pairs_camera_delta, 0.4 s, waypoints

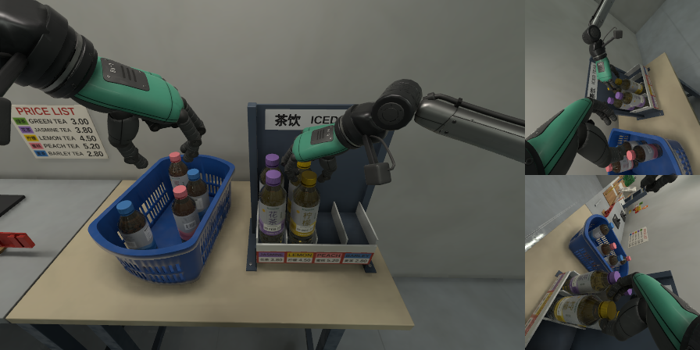R 97 2 496, 9 52 85, -97 -14 19, 40, tips 15 19 124, 24 74 125, 7 74 126, -10 40 66, -22 39 59. L -137 -27 326, -17 55 82, -89 26 -36, 45, tips 15 -17 124, 23 -77 125, 6 -77 125, -10 -40 66, -22 -39 59. Base. Head 0 28. Camera 591, 0 -82 -58

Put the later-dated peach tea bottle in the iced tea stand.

R: position x=+1 y=-17 z=-70 rotation rx=+0.0 ry=+0.4 rz=+0.2 grip=+6 thumb thumb_x=+0 thumb_y=-3 thumb_z=+0 index index_x=+0 index_y=+3 index_z=+0 middle middle_x=+0 middle_y=+3 middle_z=+0 ring ring_x=+0 ring_y=+0 ring_z=-1 little little_x=+0 little_y=+0 little_z=+0 | L: position x=+0 y=+0 z=+0 grip=-1 thumb thumb_x=+0 thumb_y=+0 thumb_z=+0 index index_x=+0 index_y=+0 index_z=+0 middle middle_x=+0 middle_y=+0 middle_z=+0 ring ring_x=+0 ring_y=+0 ring_z=+0 little little_x=+0 little_y=+0 little_z=+0 | base forward=+0 left=+0 turn_left=+0.0
